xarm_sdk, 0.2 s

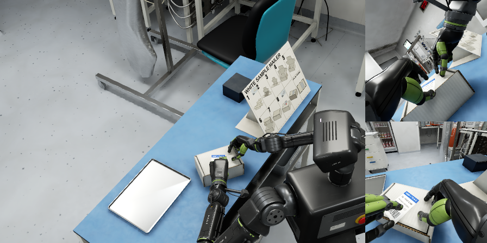R 498 181 93, 3 63 -77, 100 6 8, 16, tips 16 25 124, 15 69 125, 7 43 74, -10 40 66, -21 39 59. L 446 236 103, 65 -24 -72, -67 26 -69, 16, tips 15 -25 124, 15 -68 126, 7 -44 74, -10 -40 66, -21 -39 59. Base. Camera -613 558 1593, 67 -11 -73, -27 -96 -11
right.set_servo_cartesian([498.4, 180.7, 93.2, 174.1, -38.8, 96.9])
right.set_gripper_position(142)
right.move_thumb(15.9, 25.0, 124.5)
right.move_index(15.2, 68.7, 125.1)
right.move_middle(6.6, 43.4, 73.9)
right.move_ring(-9.6, 40.2, 65.5)
right.move_little(-21.4, 39.1, 59.1)
left.set_servo_cartesian([445.8, 236.0, 103.5, -136.1, 0.2, -110.9])
left.set_gripper_position(142)
left.move_thumb(15.3, -24.8, 124.3)
left.move_index(15.2, -67.8, 125.9)
left.move_middle(6.6, -43.8, 74.1)
left.move_ring(-9.9, -40.0, 66.1)
left.move_little(-21.0, -39.5, 59.0)
base.move(0.0, 0.0, 0.0)

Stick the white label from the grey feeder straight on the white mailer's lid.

right.set_servo_cartesian([497.2, 180.2, 83.9, 171.6, -38.3, 98.5])
right.set_gripper_position(187)
right.move_thumb(9.8, 19.7, 124.9)
right.move_index(15.0, 68.7, 125.0)
right.move_middle(6.6, 43.5, 73.4)
right.move_ring(-9.6, 40.2, 65.6)
right.move_little(-21.4, 39.1, 59.4)
left.set_servo_cartesian([438.5, 234.7, 102.3, -136.0, 0.3, -110.9])
left.set_gripper_position(93)
left.move_thumb(13.9, -30.4, 123.4)
left.move_index(15.1, -68.0, 125.9)
left.move_middle(6.5, -43.9, 73.5)
left.move_ring(-10.0, -39.9, 66.1)
left.move_little(-20.8, -39.7, 58.6)
base.move(0.1, 0.0, 0.0)
